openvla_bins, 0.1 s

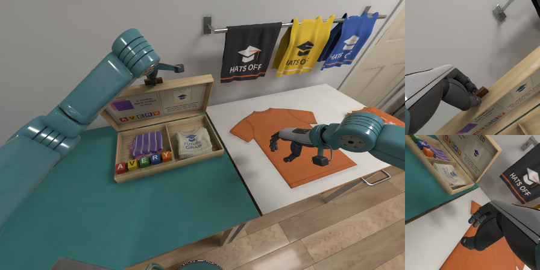R 271 64 531, 0 68 73, -48 -64 60, 37, tips 15 21 124, 21 73 125, 4 73 125. L -169 -191 521, -12 35 93, 29 91 -30, 4, tips 15 -34 124, 21 -52 125, 4 -53 125. Base. Head 10 47. Camera 1328, 0 -69 -73

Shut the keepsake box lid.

128 128 128 128 128 128 98 128 128 128 128 128 128 128 128 128 129 131 126 130 127 129 0 128 128 128 128 128 128 128 128 128 128 128 128 128 128
